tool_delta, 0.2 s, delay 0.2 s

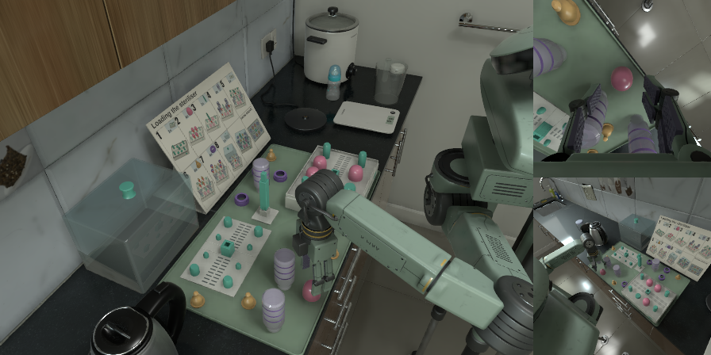R 86 761 581, 0 100 1, 40 1 -92, 62. Base. Camera 1701, -1 64 77, 100 2 0

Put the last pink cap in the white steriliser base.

R500500507500500500500 B500500500
